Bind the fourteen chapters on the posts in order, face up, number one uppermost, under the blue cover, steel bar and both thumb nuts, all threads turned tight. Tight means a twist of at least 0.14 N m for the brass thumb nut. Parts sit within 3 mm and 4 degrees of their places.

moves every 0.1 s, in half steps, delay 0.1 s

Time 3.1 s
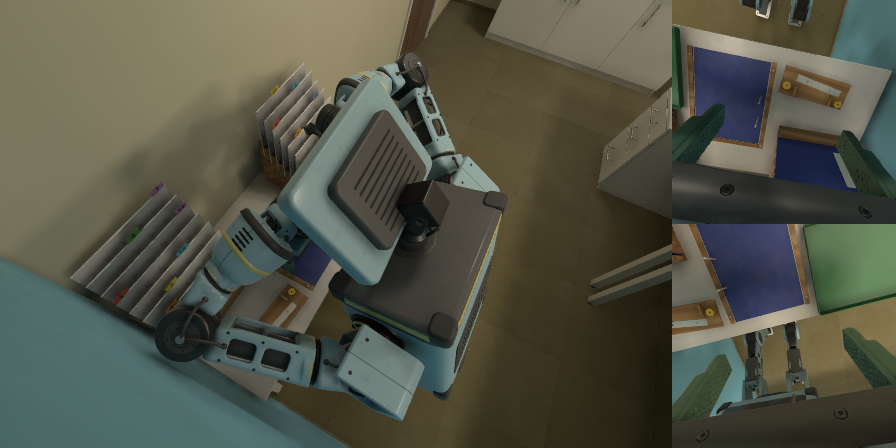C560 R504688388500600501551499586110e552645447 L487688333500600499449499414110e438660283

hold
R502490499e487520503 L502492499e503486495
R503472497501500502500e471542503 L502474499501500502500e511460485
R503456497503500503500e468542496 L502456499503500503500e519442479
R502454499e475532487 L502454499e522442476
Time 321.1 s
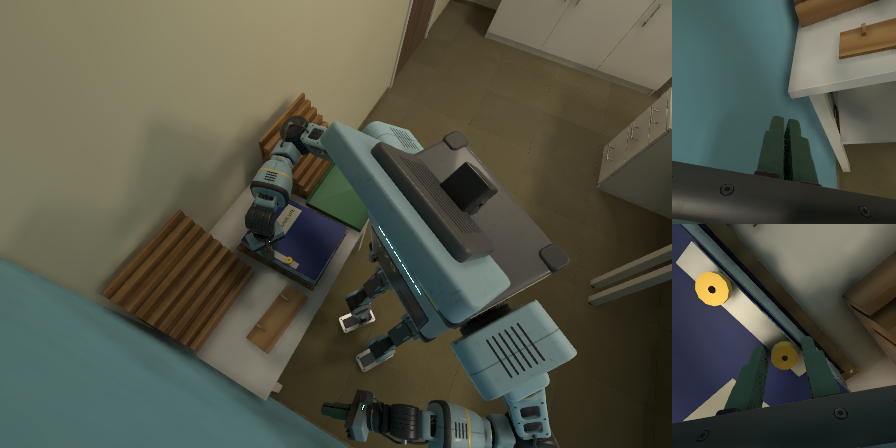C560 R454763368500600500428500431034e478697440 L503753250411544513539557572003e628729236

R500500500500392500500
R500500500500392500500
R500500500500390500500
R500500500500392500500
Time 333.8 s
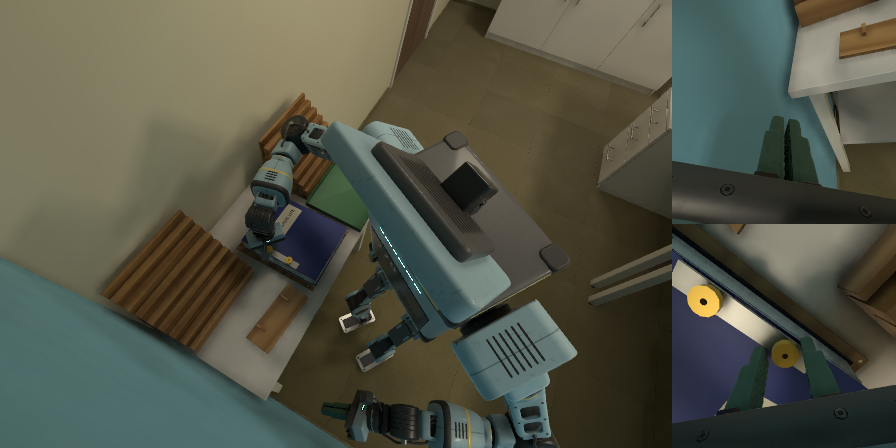C560 R454763368500600500417500444033e478697441 L503753250411544513539557572003e628729236

R500500500500390500500
R498500501500390500500
R500500500500392500500
R500500500500392500500
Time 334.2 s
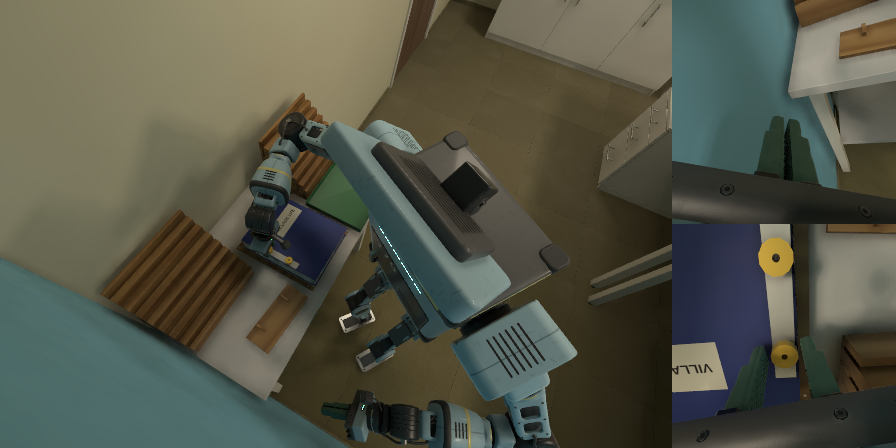C560 R454763368500600500486500401033e477694441 L503753250411544513539557572003e628729236

R500498500500392500500
R500500500500392500500
R499500498500406500483
R500500500500482500500
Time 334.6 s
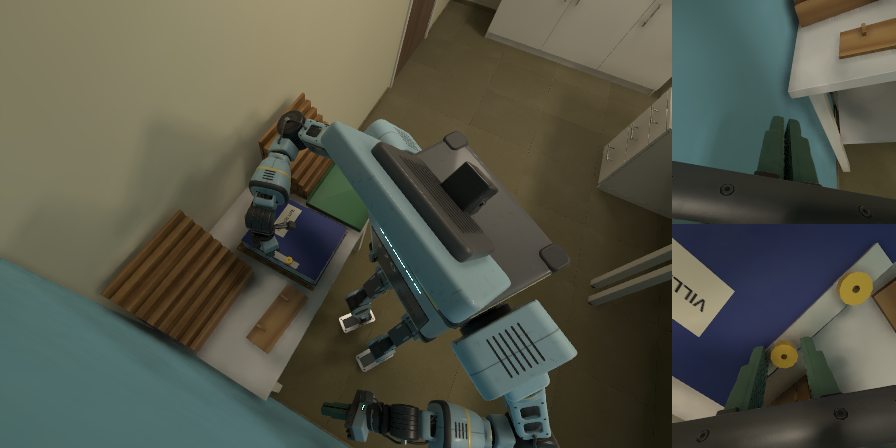C560 R454763368500600500562500422033e476693440 L503753250411544513539557572003e628729236

R500500500500564500500
R500500500500602500500
R500500500500610500500
R500500500500610500492
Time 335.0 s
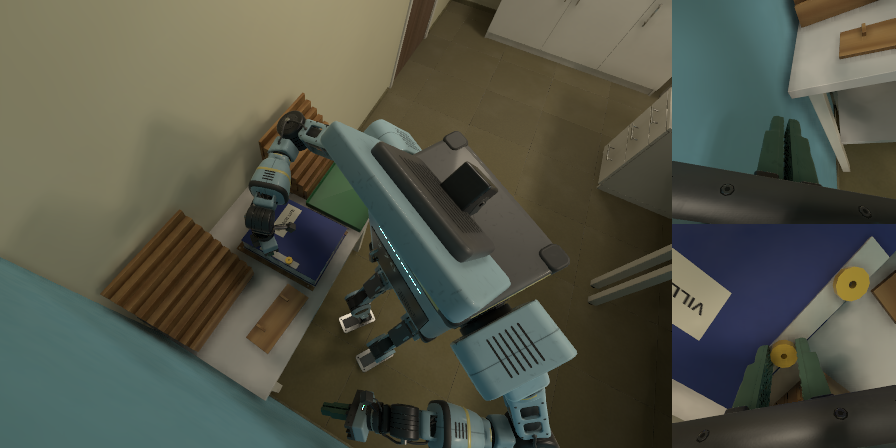C560 R454763368500600500522500402024e477695441 L503753250411544513539557572003e628729236

R500500500500608500500e503504500
R500500500500608500500
R500500500500608500500
R500500500500610500500
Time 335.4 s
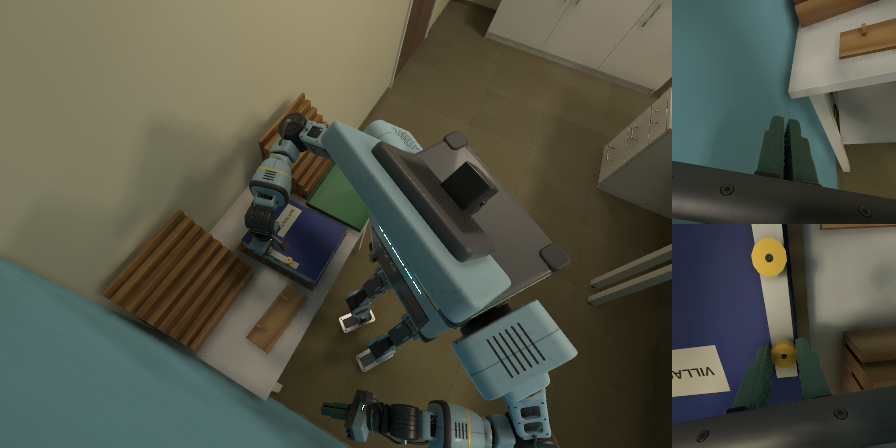C560 R454763368500600500443500418024e478696441 L503753250411544513539557572003e628729236

R501500502500610500500
R501500502500608500500
R501500502500608500500
R502500499500608500500
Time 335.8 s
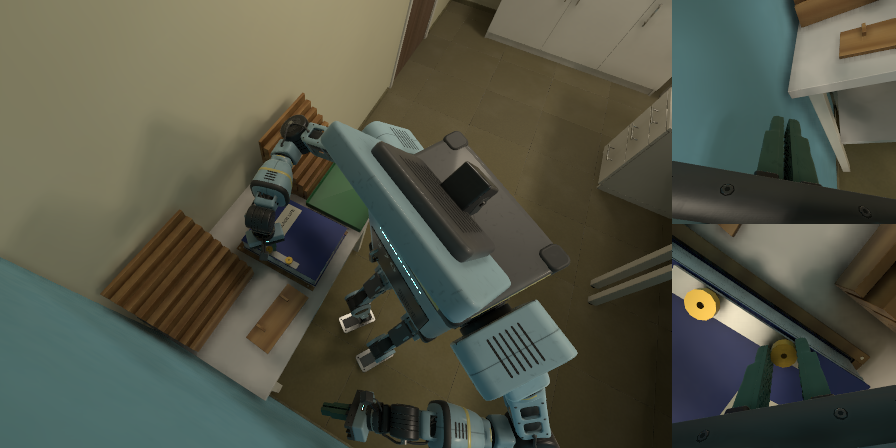C560 R454763368500600500401500487024e479699441 L503753250411544513539557572003e628729236

R500500500500608500500
R500500500500608500500e504508499
R501500502500610500500
R501500502500610500500
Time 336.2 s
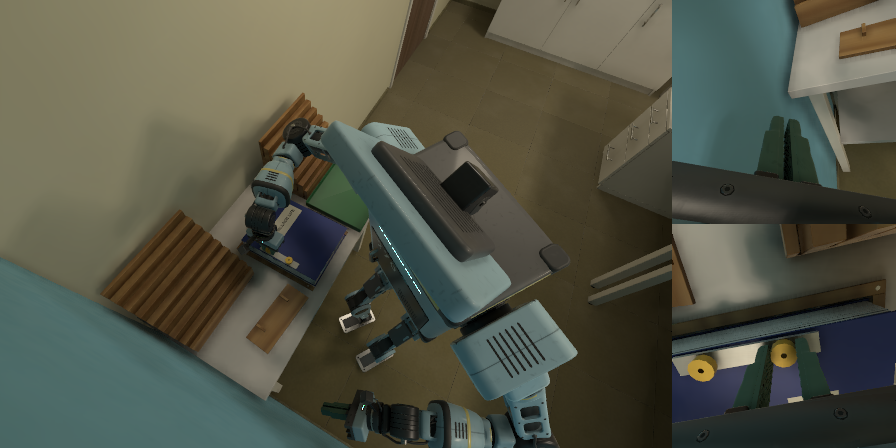C560 R454763368499600500423500564024e481701440 L503753250411544513539557572003e628729236

R501500502500608500500
R501500502500608500500
R501500502500610500500
R501500502500608500500
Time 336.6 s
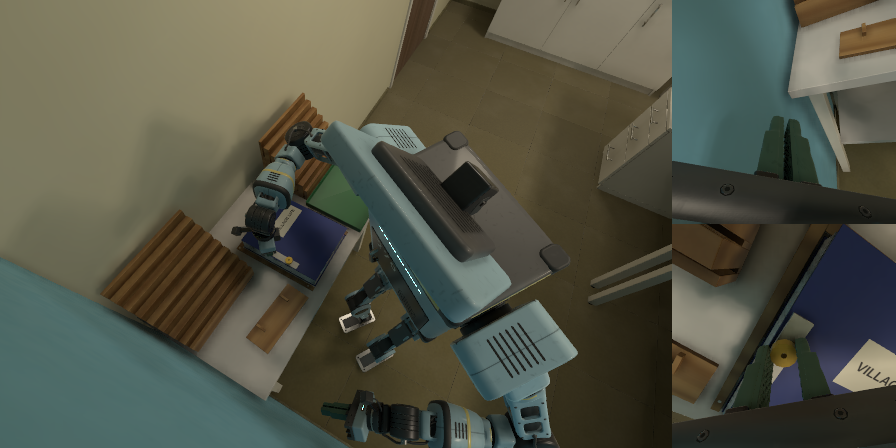C560 R454763368499600500495500600024e483705440 L503753250411544513539557572003e628729236

R501500502500608500500
R501500502500608500500e510516497
R501500502500610500500
R501500502500610500500
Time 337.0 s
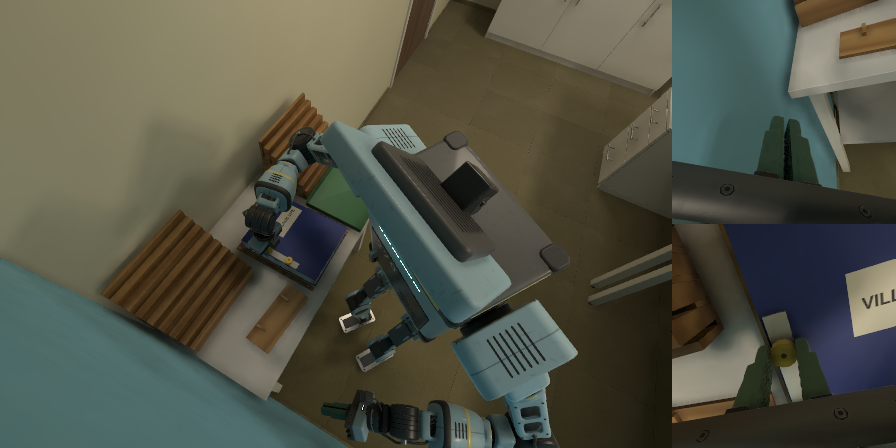C560 R454763368499600500570500572024e485710439 L503753250411544513539557572003e628729236

R501500502500604500500
R501500502500578500500
R501500502500552500500
R501500502500538500500
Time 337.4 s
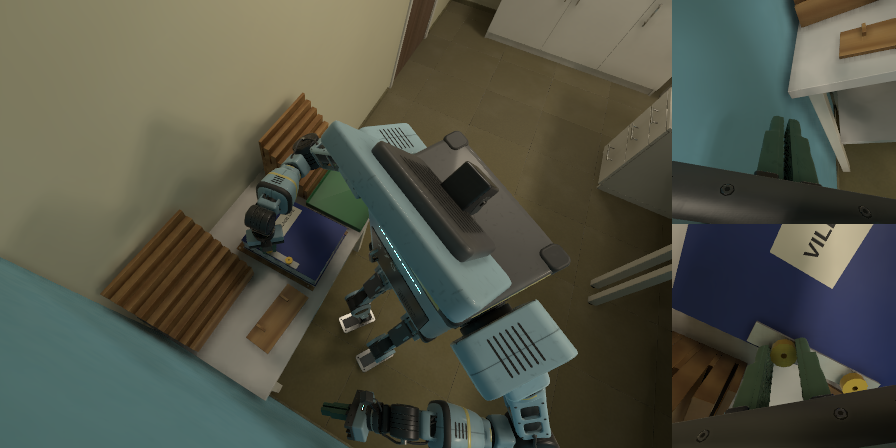C560 R454763368499600500599501513024e488715437 L503753250411544513539557572003e628729236

R501500502500536500500
R501500502500536500500e503506500
R501500502500534500500
R501500502500520500500
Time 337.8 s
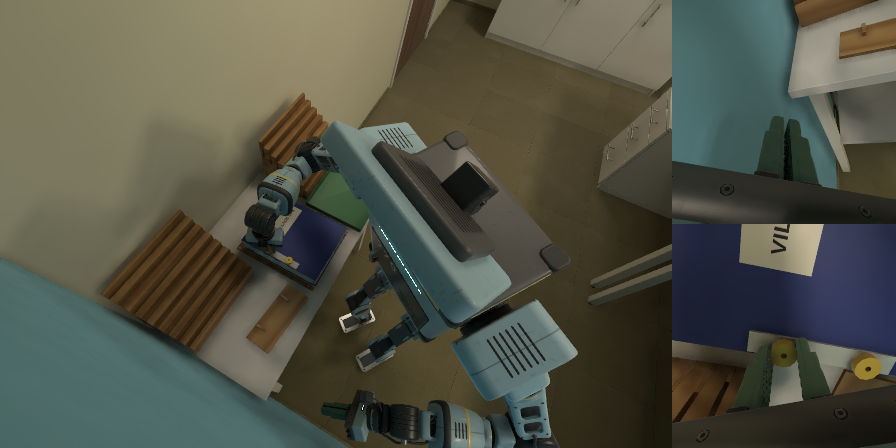C560 R454763368499600500599500485024e489716436 L503753250411544513539557572003e628729236

hold
hold
hold
R501500502502454499510
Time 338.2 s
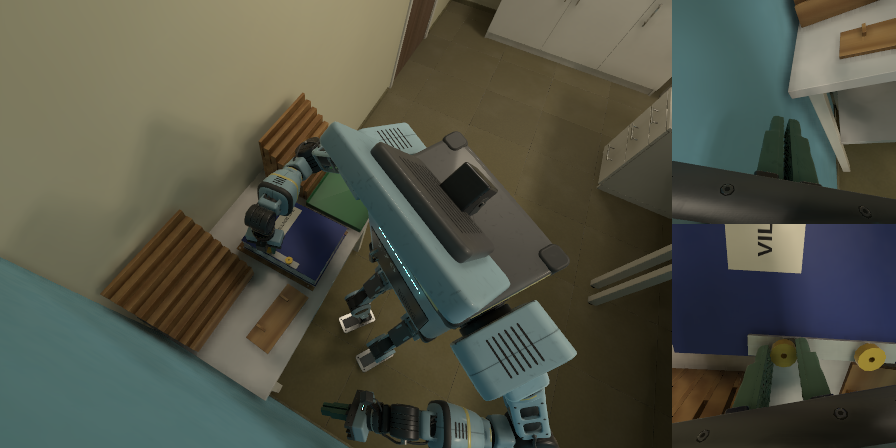C560 R454763368499600500598501479024e490717436 L503753250411544513539557572003e628729236

R501500502502406499500
R501500502500390500500
R500498500500390500500
R499498498500390500500
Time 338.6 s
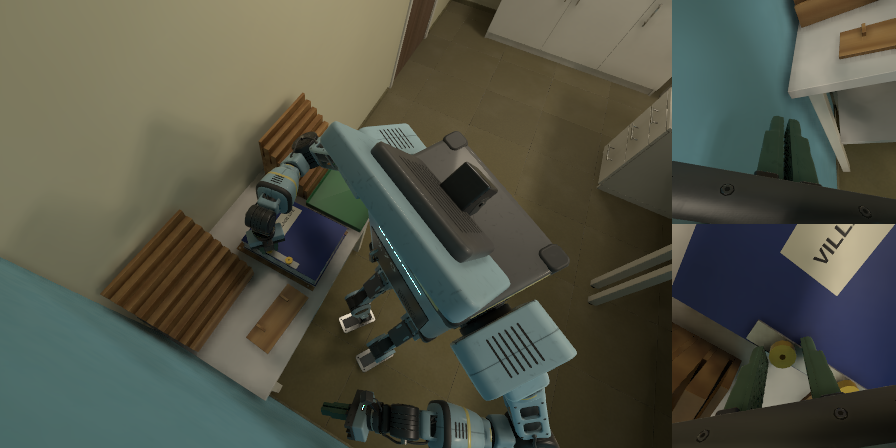C560 R454763368500600500585500552034e486711438 L503753250411544513539557572003e628729236

R499500498499392498500
R500500500499392498500
R500500500500390500500
R500500500500392500500
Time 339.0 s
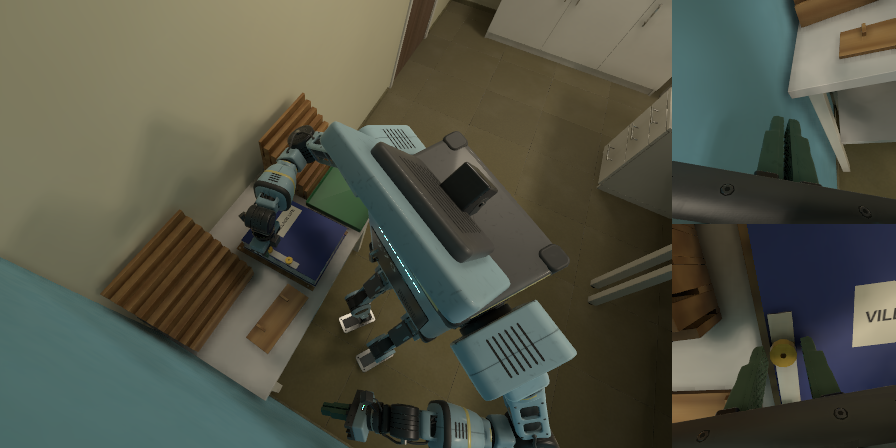C560 R454763368500600500519500598034e483706440 L503753250411544513539557572003e628729236

R500500500500392500500
R500498500500390500500
R502500499500392500500
R500500500500392500500
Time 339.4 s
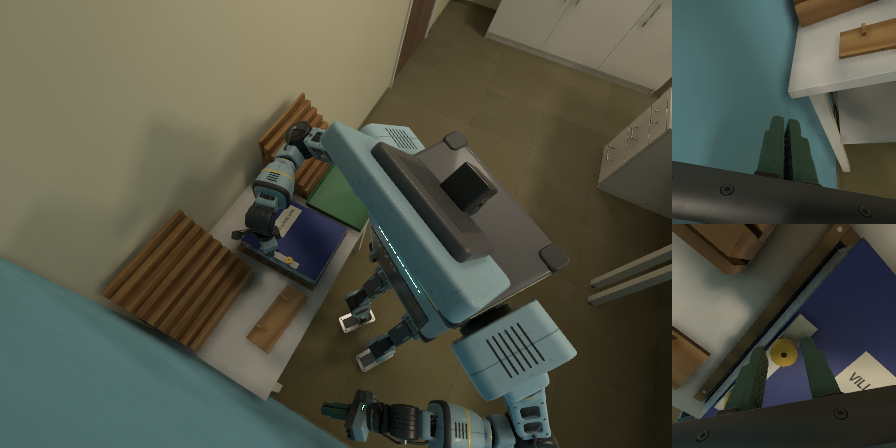C560 R454763368499600500441500580034e481702440 L503753250411544513539557572003e628729236

R500500500500390500500
R500500500500390500500
R500500500500390500500
R500500500502392499500
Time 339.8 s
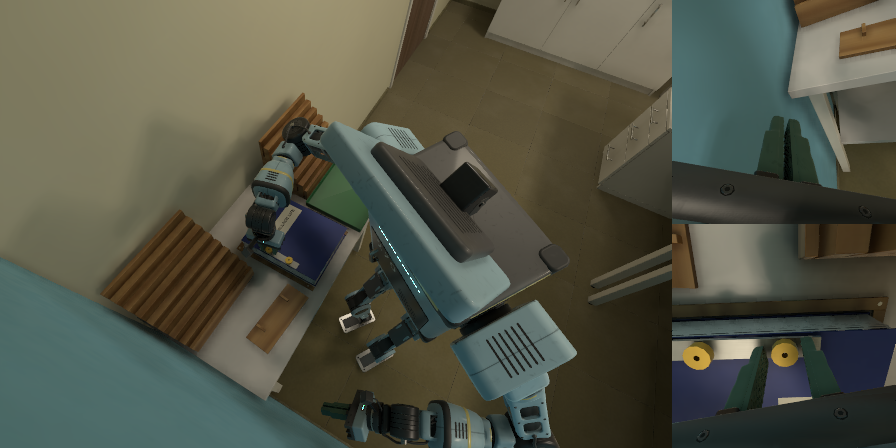C560 R454763368499600500401499510034e479699441 L503753250411544513539557572003e628729236

R500500500502392499500
R500500500500392500500
R500500500500390500500e491482502
R499498498500390500500
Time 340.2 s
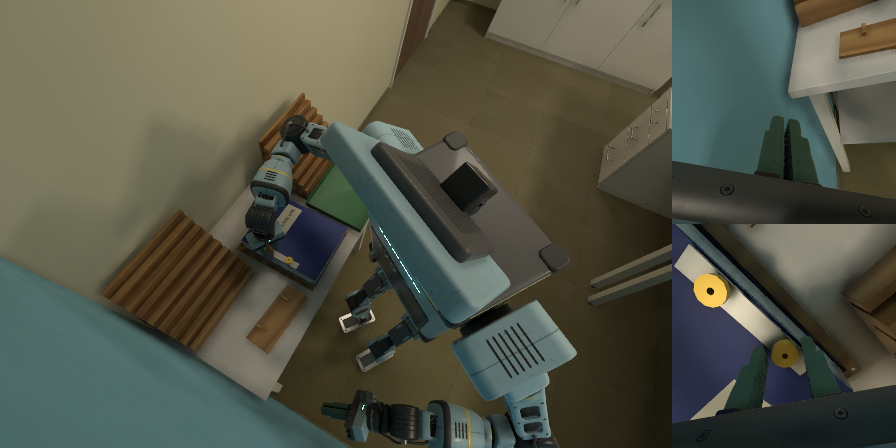C560 R454763368500600500425500434034e478697441 L503753250411544513539557572003e628729236

R497500500500390500500
R500500500500392500500
R501500502500392500500
R500500500500390500500
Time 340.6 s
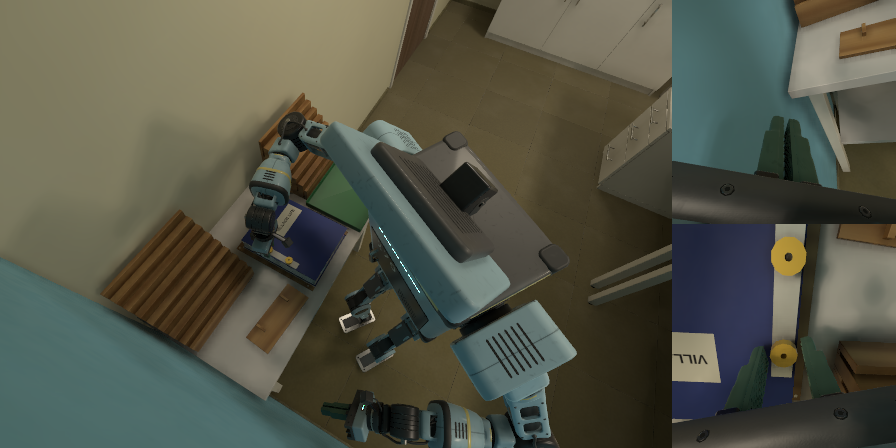C560 R454763368499600500498500400034e476694441 L503753250411544513539557572003e628729236

R500500500500390500500
R500500500500392500500
R500500500500406500482
R500500500500482500500
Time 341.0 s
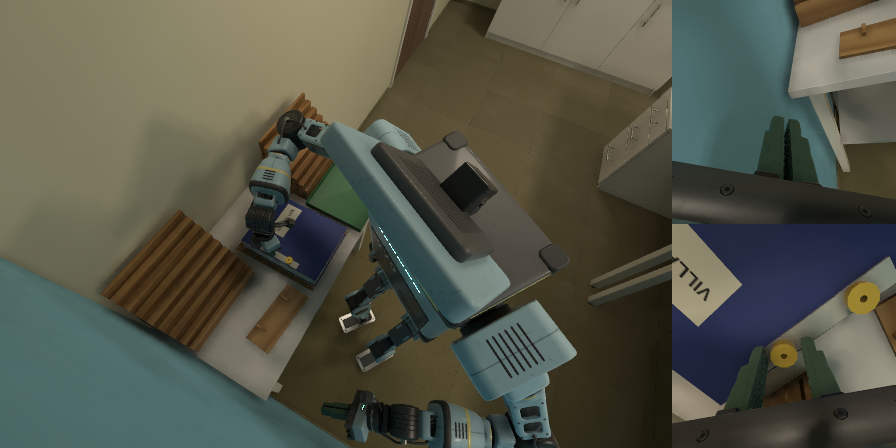C560 R454763368499600500570500428027e476693441 L503753250411544513539557572003e628729236

R500500500500564500500
R500500500500602500500
R500500500500610500500
R500500500500610500500
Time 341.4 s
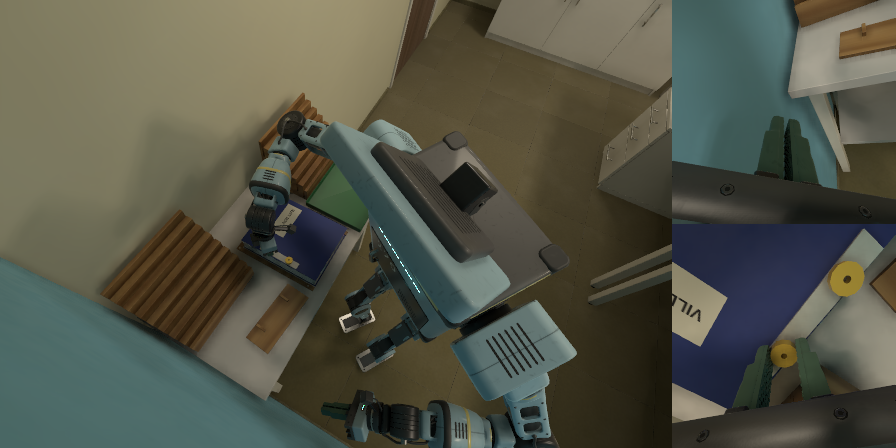C560 R454763368499600500513500401024e477694441 L503753250411544513539557572003e628729236

R500500500500608500500e503504500
R500500500500610500500
R500500500500610500500
R500500500500610500500
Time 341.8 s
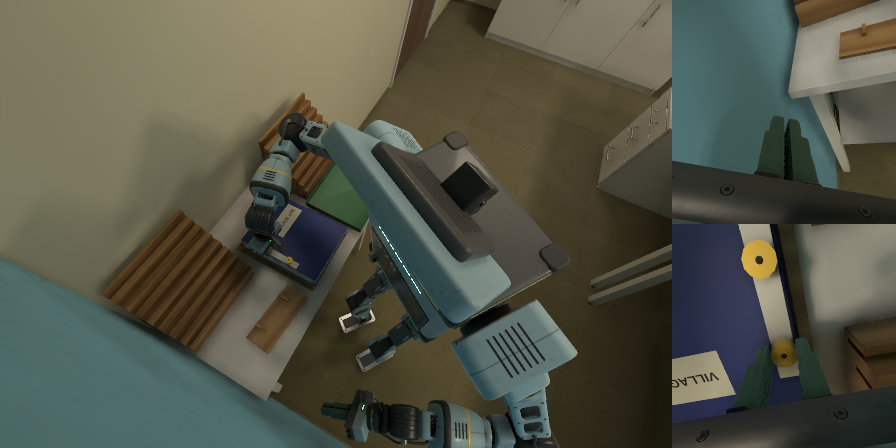C560 R454763368500600500436500423024e477696440 L503753250411544513539557572003e628729236

R500500500500608500500
R500500500500608500500
R500500500500610500500
R501500502500610500500
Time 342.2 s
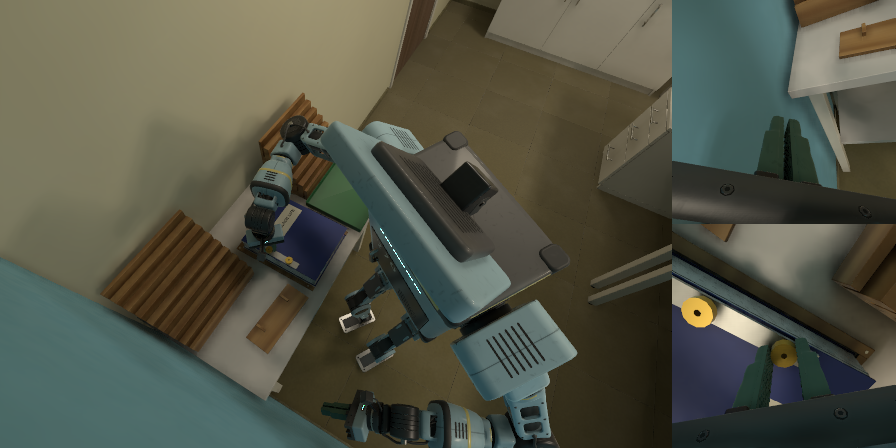C560 R454763368500600500400500496024e479699440 L503753250411544513539557572003e628729236

R501500502500608500500
R501500502500610500500e506506500
R500500500500472500500
hold
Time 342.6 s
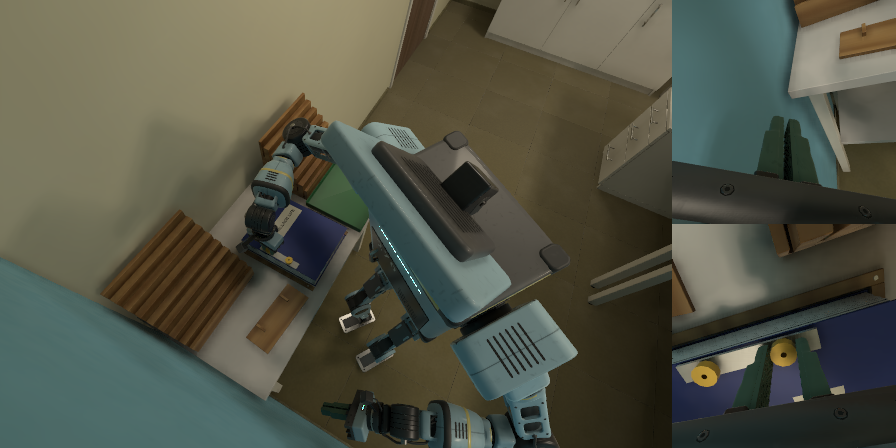C560 R454763368500600500410500544024e480700440 L503753250411544513539557572003e628729236

hold
hold
hold
R500500500500522500500
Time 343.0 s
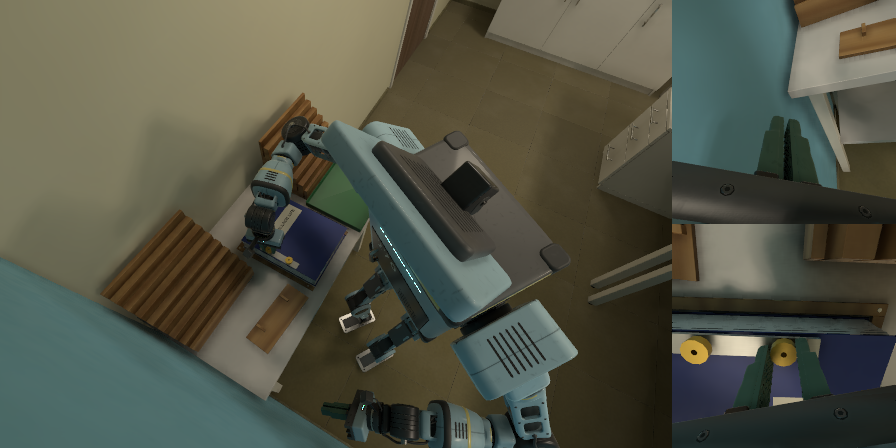C560 R454763368500600500403500523024e479699441 L503753250411544513539557572003e628729236

R500500500500538500500
R500500500500528500500
hold
hold
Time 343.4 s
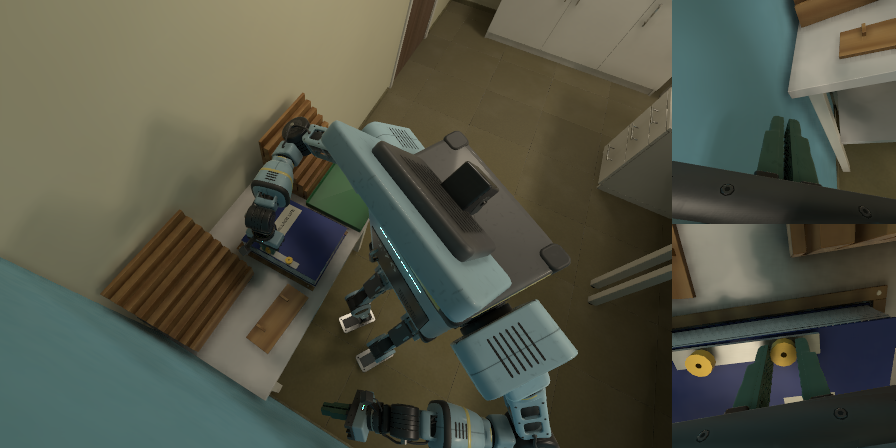C560 R454763368500600500409500541024e480700441 L503753250411544513539557572003e628729236

R499500498500534500500
R500500500500562500500
R500500500500544500500
R500500500500516500500
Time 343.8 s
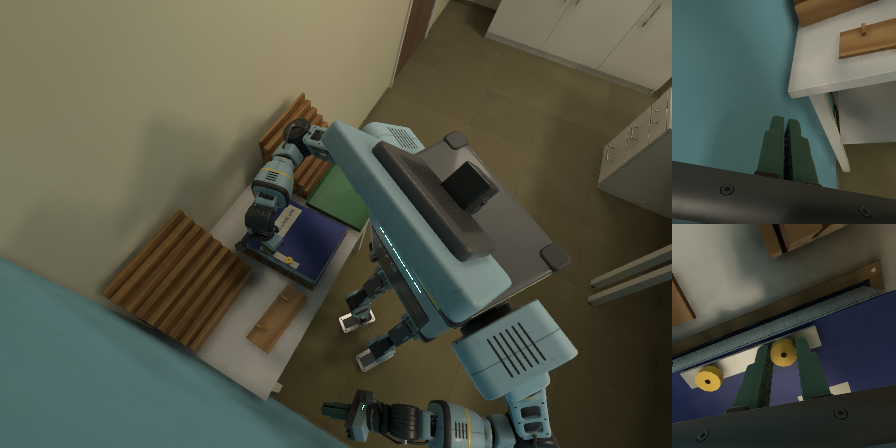C560 R454763368500600500424500565024e480701440 L503753250411544513539557572003e628729236

hold
hold
R500500500500500500512
R500496500500500500521
R500482497
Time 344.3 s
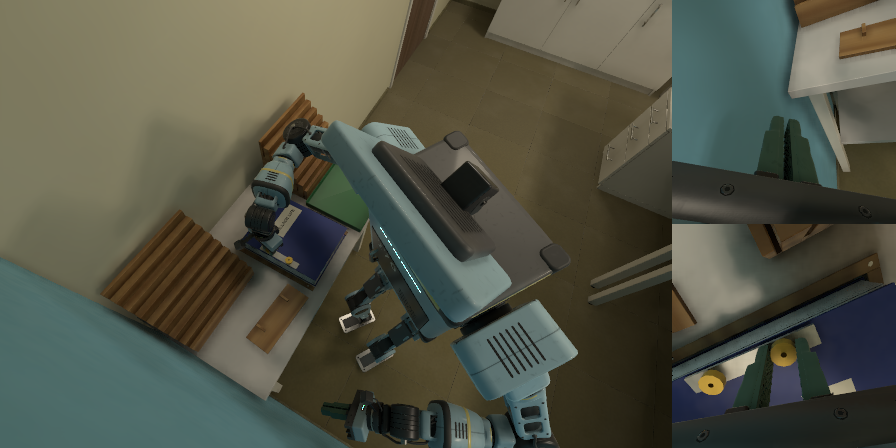C560 R454763368500600500425500566036e480701440 L503753250411544513539557572003e628729236

R500464494
R504444486
R508428475
R512420458
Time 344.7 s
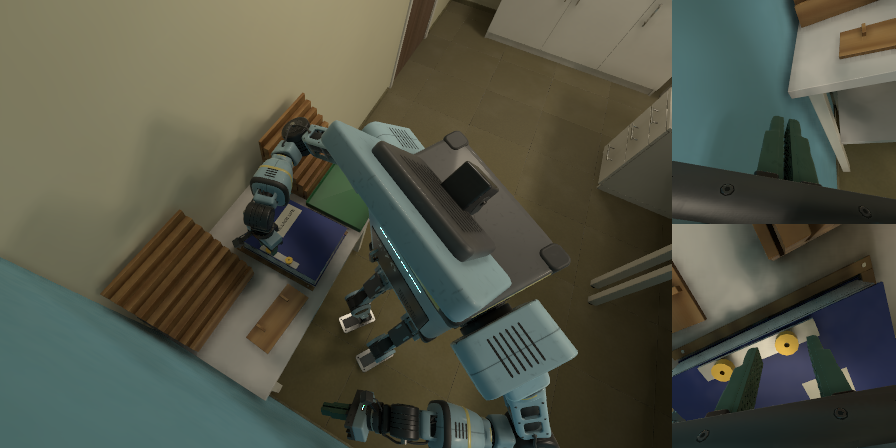C560 R455753366500600500425500566045e478699439 L503753250411544513539557572003e628729236

R515422447
R517432440e455496444
R517442440e449476444
R515460450e458472454
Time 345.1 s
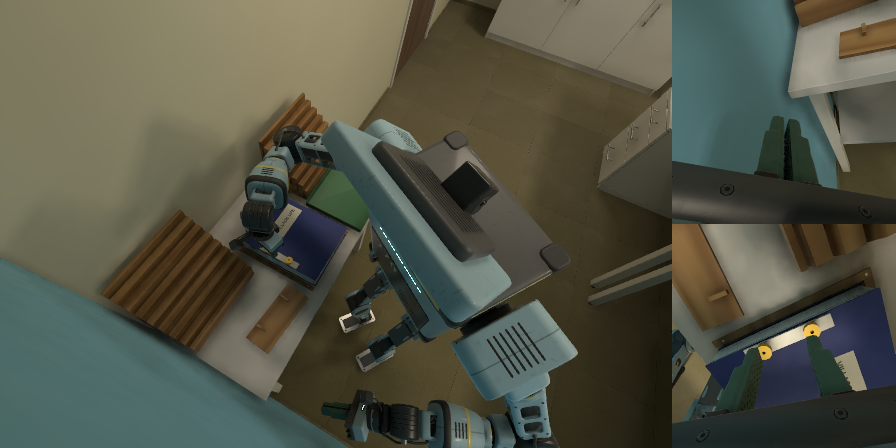C560 R458737354500600500425500566045e468698427 L503753250411544513539557572003e628729236

R511476464e471478467
R506490482e487490482
Re496498495
hold
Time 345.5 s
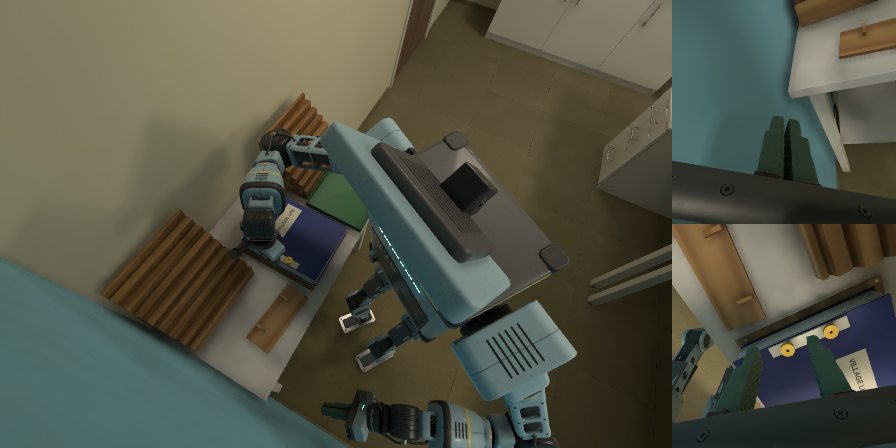C560 R460732348500600500425500566045e464695423 L503753250411544513539557572003e628729236

R500502500
hold
hold
hold
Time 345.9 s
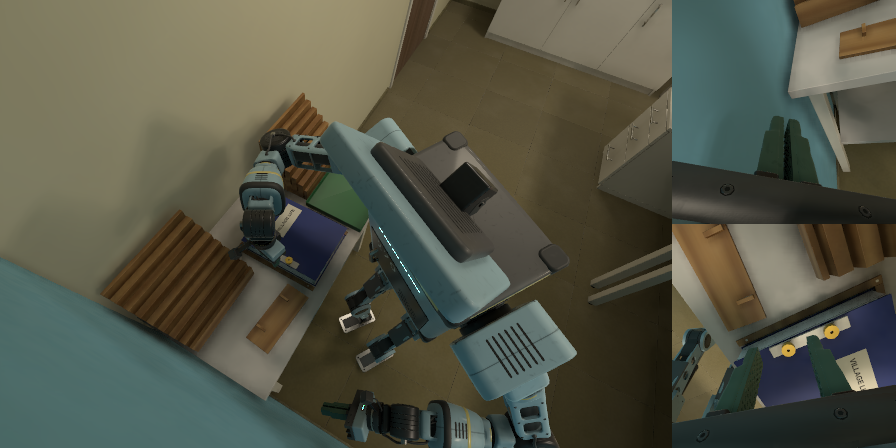C560 R460733348500600500425500566045e464695423 L503753250411544513539557572003e628729236

hold
hold
hold
hold
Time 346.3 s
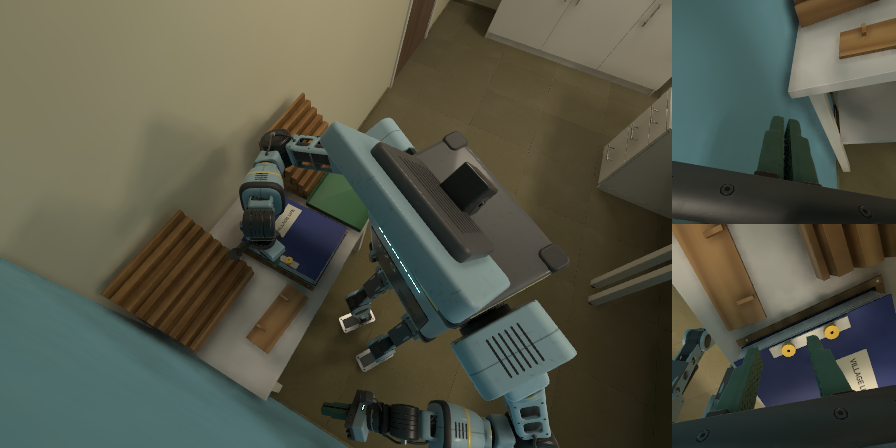C560 R460733348500600500425500566045e464695423 L503753250411544513539557572003e628729236

hold
hold
hold
hold
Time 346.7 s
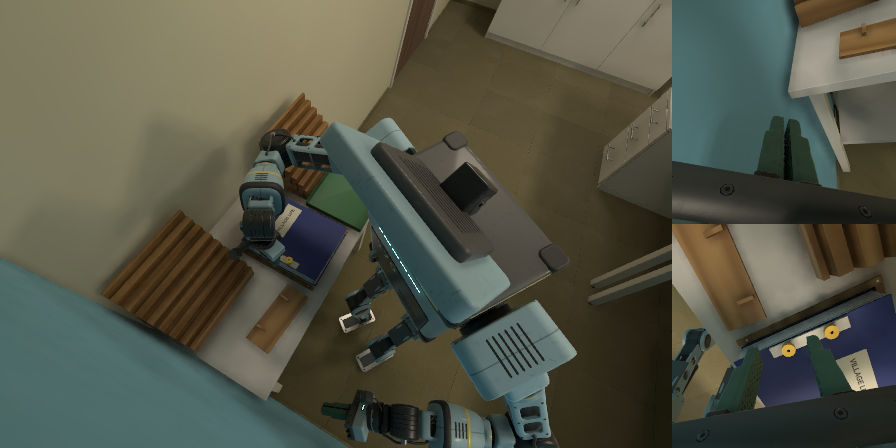C560 R460733348500600500425500566045e464695423 L503753250411544513539557572003e628729236

done
